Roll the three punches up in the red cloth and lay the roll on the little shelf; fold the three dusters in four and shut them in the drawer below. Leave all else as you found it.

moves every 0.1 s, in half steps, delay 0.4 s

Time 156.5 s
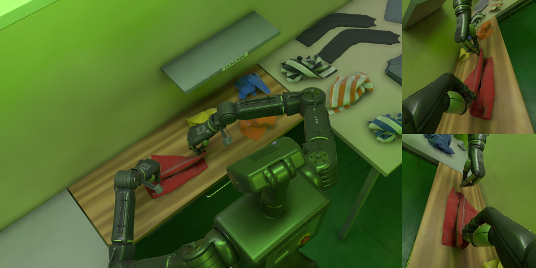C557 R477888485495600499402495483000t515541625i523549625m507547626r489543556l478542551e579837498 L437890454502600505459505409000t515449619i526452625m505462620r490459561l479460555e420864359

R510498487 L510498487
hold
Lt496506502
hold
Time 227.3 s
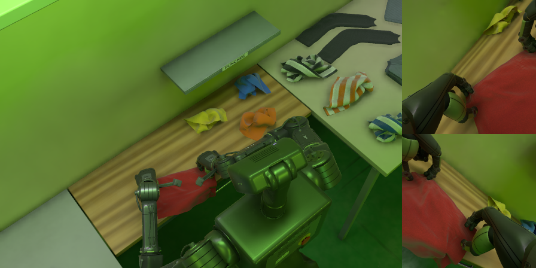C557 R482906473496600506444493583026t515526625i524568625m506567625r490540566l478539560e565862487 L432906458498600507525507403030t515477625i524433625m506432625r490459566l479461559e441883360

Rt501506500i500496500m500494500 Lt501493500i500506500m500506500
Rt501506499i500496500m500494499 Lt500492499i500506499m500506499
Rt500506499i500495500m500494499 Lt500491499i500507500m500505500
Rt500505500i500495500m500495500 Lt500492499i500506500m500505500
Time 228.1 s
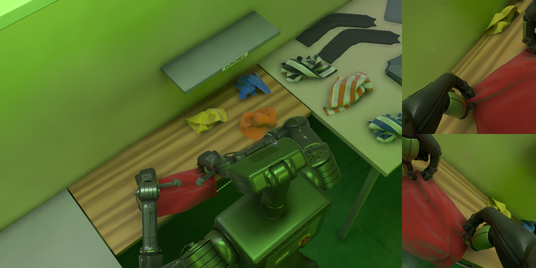C557 R482906474496600506445493583002t515539624i524558625m506553625r490540566l478539560e565862487 L432906458498600507525507403007t515467625i524445626m506444625r490459566l479461559e441883360

Rt500503499i500493499m500498499 Lt500490499m500506500
Ri499493498 Lt501489497i498504499m500504498
Rt500509497i498497498m499494497 Lt502480493i497508497m499508495r500500498l500500498
Rt501518494i497494497m499490495r500500498l501500498 Lt503472489i495512495m498512493r500500497l501500497
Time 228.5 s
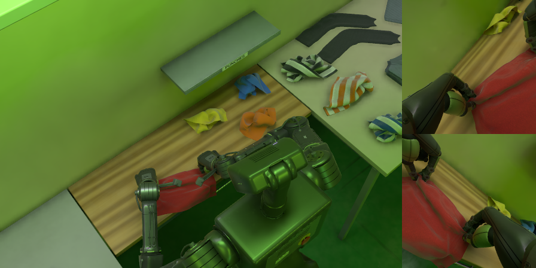C557 R482905474496600506445493583000t515539626i524554626m507551627r490540566l478539560e565862487 L432906458498600507525507404001t515465626i525450626m507449626r490459566l479461559e441883360

Rt502525490i497491496m498487493r500500497 Lt503471489i496512495
Rt503527489i497489496m498486493r500500497l501501497 Lm498512494r500500497l501499497
Rr500500497 Lr500500497
Rr500500497l501500498 Ll500500498
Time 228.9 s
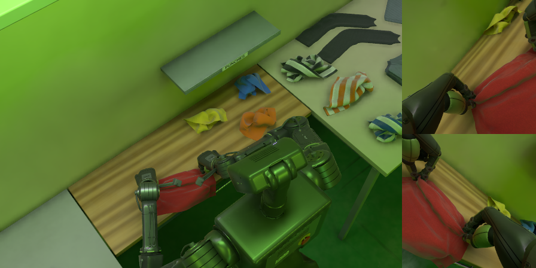C557 R482905474496600506445493583000t515538626i524552625m507550627r490540565l478539559e565862487 L432906458498600507525507404000t515463626i524451625m507450626r490459564l479461558e441883360

Ri497489495r500500497l500500498 Lr500500497l500500498
Rr500500497l500500498 Ll500500498
Rl500500498 Lr500499497l500499498
Rr500501497l500501498 Ll500499498
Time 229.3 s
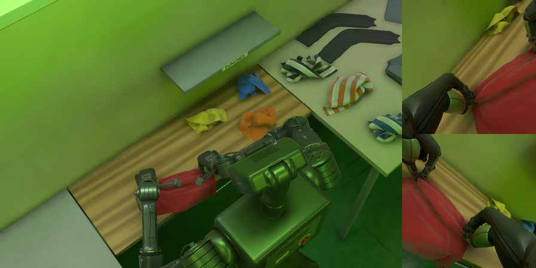C557 R482905474496600506445493583000t515539625i524551626m505549626r490540562l479540556e565862487 L432906458498600507525508404000t516463626i526452625m508450626r490460560l479460555e441883360

Rl500501498
Rl500501498 Lr499499499l500499499
Rr500501499
Rl500501499 Lr500499499
Rr499501499 Lr500499499
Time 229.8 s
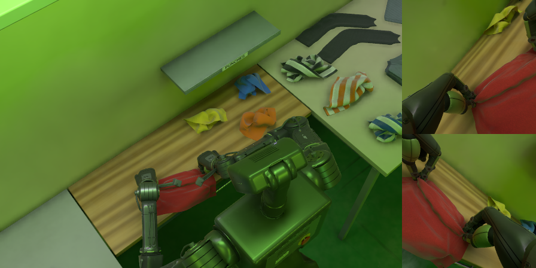C557 R482905474496600506445493583000t515539625i524551625m505549626r490541558l478540553e565862487 L432906458498600507525508404000t516463626i526452625m508450626r490459557l478459552e441883360

Rr499501499
hold
hold
Rr500501500
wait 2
R501498503500498500500 L503502499
R499492506500496500500 L503500499
R494486510500494500500 L502494501
R493482512500492500500 L502490501500498500500
R493482512500492500500 L503486502
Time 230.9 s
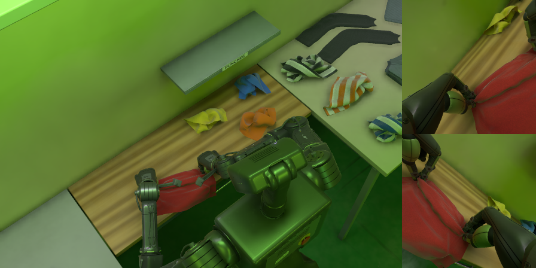C557 R482905474496600506444493583000t515539625i524551625m505549626r490543556l478542551e566862487 L432906458498600507525507404000t516463626i526452625m508450626r490457556l478458551e441883360

R494482510500492500500 L502484501
R493484512500492500500 L502484501
R492484514500492500500 L502484501500498500500
R492484514499494502500 L501484503
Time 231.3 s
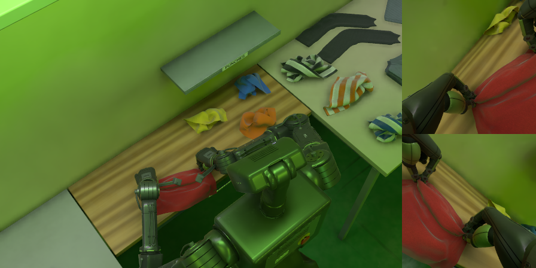C557 R481903476496600506440493580000t515540625i524551625m505549626r490543556l478542551e566859489 L432905459498600507526507404000t516463626i526452625m508450626r490457556l478458551e441883361

R494486515500494500500 L501484503500498500500
R494488515500492500500 L501486503500496500500
R493488517500492500500 L501486503500496500500
R491486516502492501500 L501486503500496500500
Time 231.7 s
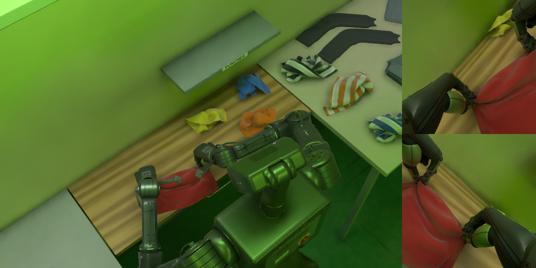C557 R479899479496600505436494576000t515540625i524551625m505549626r490543556l478542551e567857490 L432902459498600507527507404000t516463626i526452625m508450626r490457556l478458551e440883362

R491486516502494501500 L501486503500496500500
R493488517500494500500 L501486503500496500500
R492490518500492500500e504482509 L501486503500496500500
R493490517499492502500 L500486504
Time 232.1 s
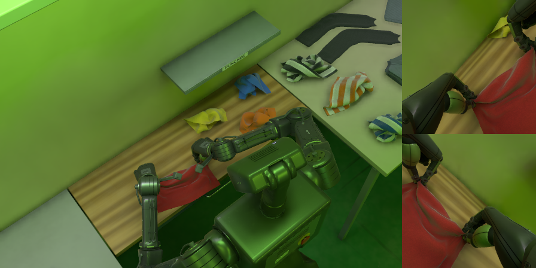C557 R477897483496600505431493572000t515540625i524551625m505549626r490543556l478542551e567854492 L432900460498600507530507405000t516463626i526452625m508450626r490457556l478458551e440882364

R495492513499494502500 L501488503500498500500
R496494511500496500500 L502490501500498500500
R498494508 L502490501
hold
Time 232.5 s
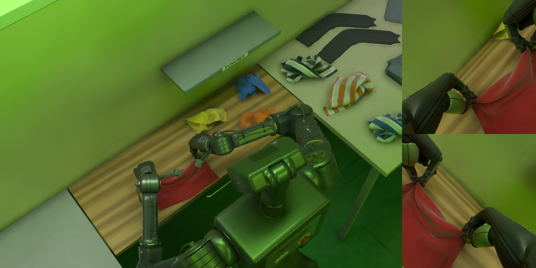C557 R475895487495600505428493569000t515540625i524551625m505549626r490543556l478542551e568851493 L432897461498600507532507406000t516463626i526452625m508450626r490457556l478458551e440882366

hold
hold
R501498498
hold
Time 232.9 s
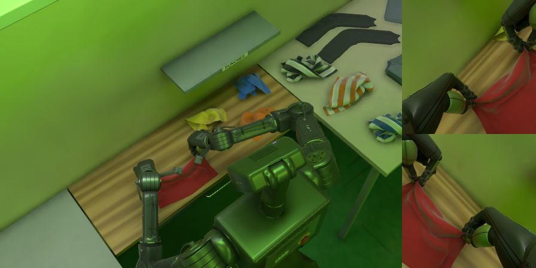C557 R474895489495600504426494567000t515540625i524551625m505549626r490543556l478542551e568850494 L432896462498600506533507406000t515463626i526452625m508450626r490457556l478458551e440882367

hold
hold
hold
hold
hold
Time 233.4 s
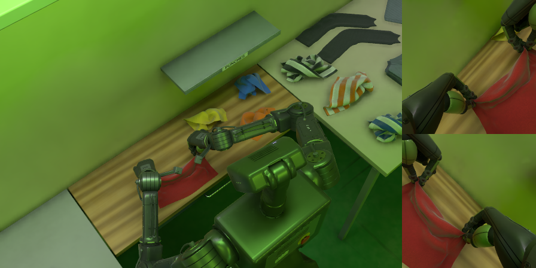C557 R474895489495600505426494567000t515540625i524551625m505549626r490543556l478542551e568850494 L432896462498600507533507406000t515463626i526452625m508450626r490457556l478458551e440882367

hold
hold
hold
hold
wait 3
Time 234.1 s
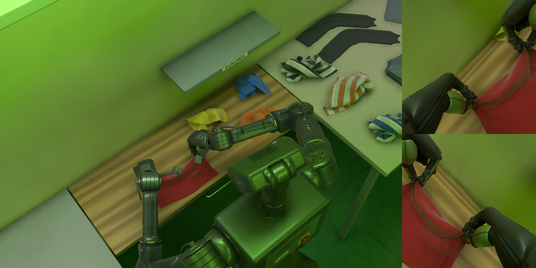C557 R474895489495600505426494567000t515540625i524551625m505549626r490543556l478542551e568850494 L432896462498600506533507406000t515463626i526452625m508450626r490457556l478458551e440882367

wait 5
R500492500500498500500 L501492498500498500500
R499486502 L501486498
R498480503500496500500 L501478498500498500500
R497476505500496500500 L501476498500498500500
R495474504500496500500 L503474499500496500500
R497474505502496501500 L503474499
R497474505502496501500 L501474498500498500500
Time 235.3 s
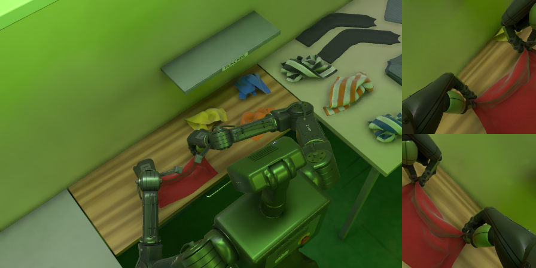C557 R474893489495600504426494567000t515540625i524551625m505549626r490543556l478542551e568849494 L432895462498600506534507406000t515463626i526452625m508450626r490457556l478458551e440881368

R497474505500496500500 L501474498500498500500
R496478503 L501476498500496500500
R498480503500498500500 L501480498
R499484502500496500500 L501484498
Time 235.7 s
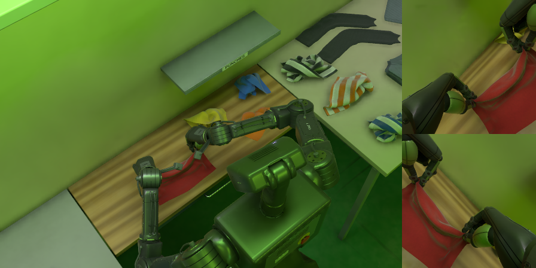C557 R473888491495600505424493564000t515540625i524551625m505549626r490543556l478542551e568847495 L432890462498600506536507407000t515463626i526452625m508450626r490457556l478458551e439880371

R499486502 L503486499
hold
R501494498 L501494498
hold
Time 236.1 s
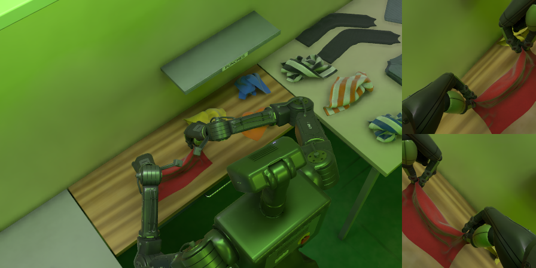C557 R472885492495600504422494562000t515540625i524551625m505549626r490543556l478542551e567845496 L432886462498600506538507408000t515463626i526452625m508450626r490457556l478458551e438879373

hold
hold
hold
hold
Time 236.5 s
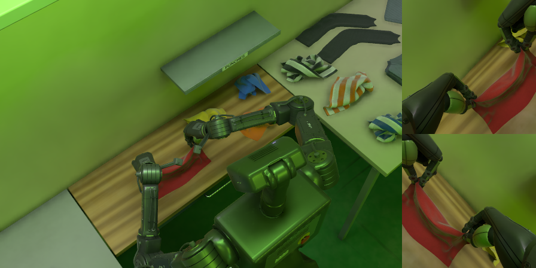C557 R472884492495600504422494562000t515540625i524551625m505549626r490543556l478542551e567844496 L432885462498600506538507408000t515463626i526452625m508450626r490457556l478458551e438879373

hold
hold
hold
hold
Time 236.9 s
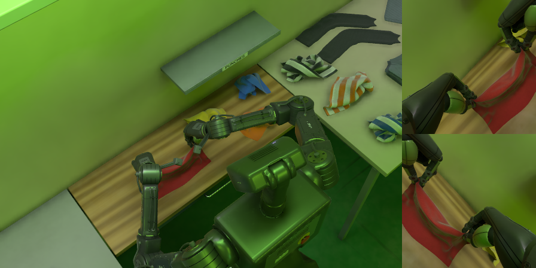C557 R472883492495600504422493562000t515540625i524551625m505549626r490543556l478542551e567844496 L432885462498600506538507408000t515463626i526452625m508450626r490457556l478458551e438879373

hold
hold
hold
hold
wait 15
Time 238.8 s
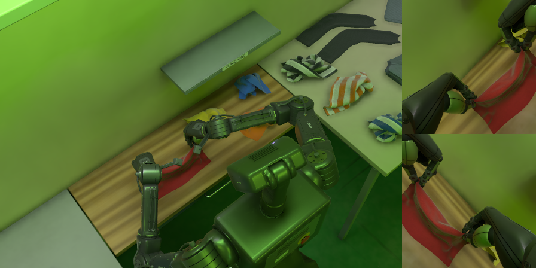C557 R472884492495600504422494562000t515540625i524551625m505549626r490543556l478542551e567844496 L432885462498600506538507408000t515463626i526452625m508450626r490457556l478458551e438879373

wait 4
R502494497 L502494497502498501500
R507480492501500503500 L505480491503498502500
R511462488504500505500 L512464484505500503500
R516446484505500507500e509478508 L514446478507500504500
R516436479507500508500e508474509 L519438474510500503500
R516432479507500508500e507474508 L519432474510498503500
R517432482507500508500 L517432478510498503500
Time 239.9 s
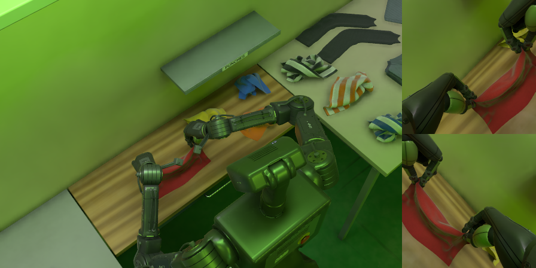C557 R472881491494600505422492562000t515540625i524551625m505549626r490543556l478542551e568843496 L433883461497600508539508408000t515463626i526452625m508450626r490457556l478458551e438879373

R515432486507500508500 L515432481509500505500
R512432486507500508500 L513432485509500505500
R509430492507500508500 L510430490510500503500
R507430495507500508500 L507430492510500503500
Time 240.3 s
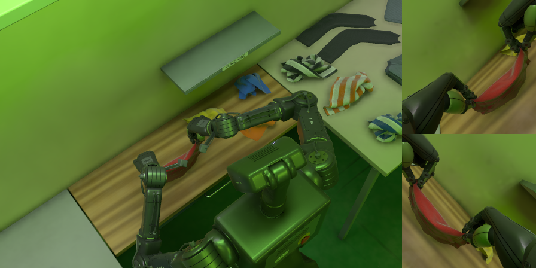C557 R476868487488599510423484561000t515540625i524551625m505549626r490543556l478542551e570838498 L436870457494599515539516409000t515463626i526452625m508450626r490457556l478458551e436877374

R505428498507500508500 L505430496509500505500
R504426500507500508500e501462507 L505428498509500505500
R506426501507500508500 L507426499510500503500
R508426502505500507500 L507424499510500503500e466446531
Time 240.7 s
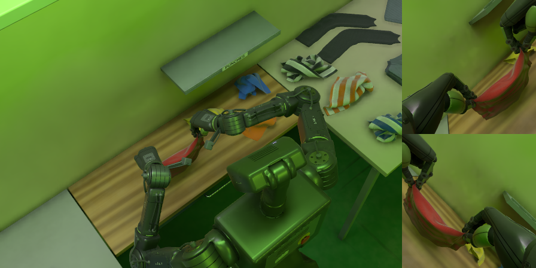C557 R478854485481597515424476560000t515540625i524551625m505549626r490543556l478542551e570833499 L439856455491597522539524411000t515463626i526452625m508450626r490457556l478458551e434873380

R508426502505500507500 L507424499509500505500e450430520
R508424502507500508500 L506424501509500505500e447422512
R510424503508500509500 L508426502511500504500e455422507
R511428504507500508500 L511428501511500504500e460422505
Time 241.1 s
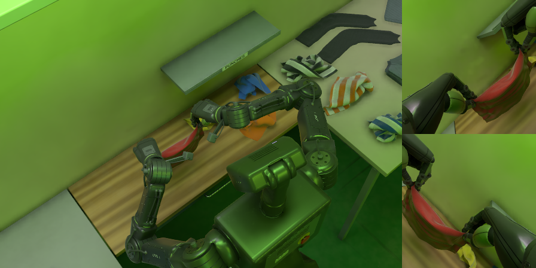C557 R478839486475595520426468559000t515540625i524551625m505549626r490543556l478542551e570826501 L440841455488595529538531413000t515463626i526452625m508450626r490457556l478458551e430864388

R513432505507500508500 L512430502510500503500e466422504
R513434505507500508500 L513432505510500503500e473424503
R513438505507500508500 L513436505510500503500e478432502
R516440509508500507500 L513440505510500503500e482434499
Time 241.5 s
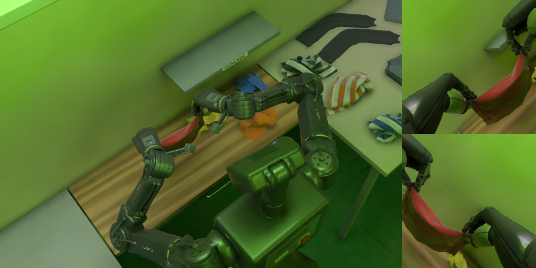C557 R480823487469592524428461557000t515540625i524551625m505549626r490543556l478542551e571819501 L441825456484592535537539416000t515463626i526452625m508450626r490457556l478458551e420847390

R519442515506500506500 L516442512510500503500e487434502
R520442521503500506500 L521442519507502504500e493426505
R525442530503500506500 L525442528505502503500e498420508
R530442540504500505500 L530442537508500502500
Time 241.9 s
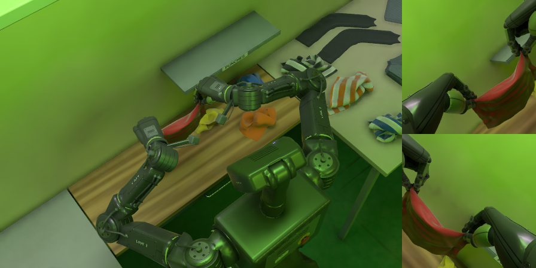C557 R482810489464589529430454555000t515540625i524551625m505548626r490543556l478542551e573813501 L443811458481589542536546419000t515463626i526452625m508450626r490457556l478458551e415831391

R532444545504500505500 L532444545508500502500e524450539
R533448551506500506500 L534448549507500504500e528456541
R534454554505500507500 L533452551507500504500
R533456555505500507500 L534456554508500502500
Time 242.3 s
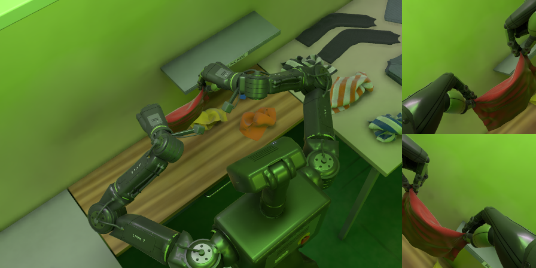C557 R487798495461586531432450554000t515540625i524551625m505548626r490543556l478542551e579810500 L448799464479586546534550421000t515463626i526452625m508450626r490457556l478458551e415816394

R529468555504500505500 L531466554508500502500
R527476554504500505500 L527474554508500502500e528472527
R523486552504500505500 L523486552e518464513
R522492551 L520492550505500503500e517460507
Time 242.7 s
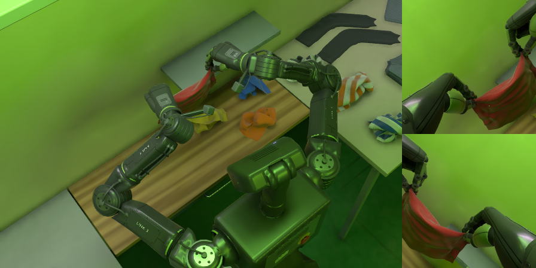C557 R494788507457584534434445552000t515540625i524551625m505548626r490543556l478542551e586810499 L455789475478584550533555423000t515463626i526452625m508450626r490457556l478458551e422807403

R519496552 L518496549e522474514
R516498553502500501500 L514496552e525490521
R514496556 L513498558503502499500e530498528
R512496560501502503500 L512498560
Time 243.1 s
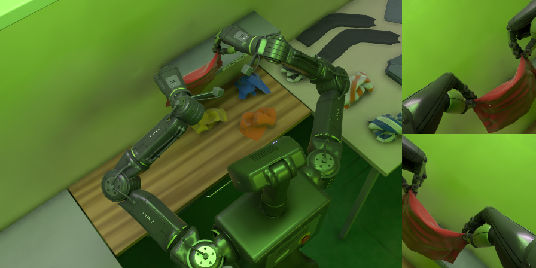C557 R499784519454581536436442550000t515540625i524551625m505548626r490543556l478542551e592812498 L460785488476582553533558425000t515463626i526452625m508450626r490457556l478458551e427799407

R510496560 L510498560504500500500
R507498561503500502500 L507498561
R506496563 L505498565
R504496566 L504496566e545484526
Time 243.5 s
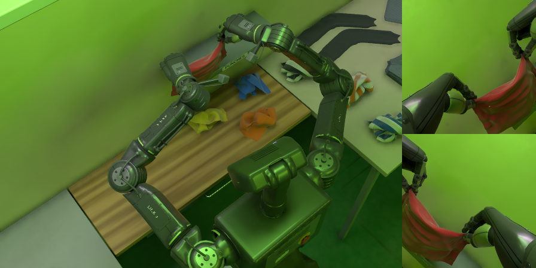C557 R503784532454581536436441550000t515540625i524551625m505548626r490543556l478542551e593813497 L464785501476581554532559426000t515463626i526452625m508450626r490457556l478458551e434797413

R503496568 L503496568e546468517
R501498567502500501500 L501496567503500502500e549462514
R500496562 L498496561e553466516
R499496555 L497498554e556472515
